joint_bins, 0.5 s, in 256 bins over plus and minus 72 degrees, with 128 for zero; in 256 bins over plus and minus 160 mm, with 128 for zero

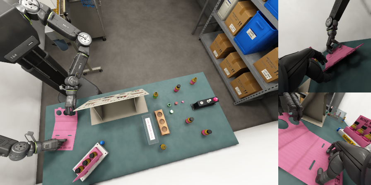R joints 67 53 -91 66 125 -42 -40, 569 -300 1, -16 23 -96, 82 57 0, 33, tips 14 8 91, 13 70 92, 5 36 62, -8 34 56, -18 33 50. L joints 52 20 -83 90 17 -21 46, 515 -127 40, 24 -45 -86, -54 68 -51, 35, tips 13 -15 104, 20 -63 105, 5 -63 105, -8 -33 55, -18 -32 50. Torso joints 809. Base. Camera 1002 -28 853, -22 30 -93, 82 57 -1

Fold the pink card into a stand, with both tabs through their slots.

128 128 128 128 128 128 128 102 127 129 129 128 128 128 128 128 128 128 128 128 128 128 128 136 125 128 129 134 122 129 111 128 128 128 128 128 128 128 128 128 128 128 128 128 128 128 128 128 128 128
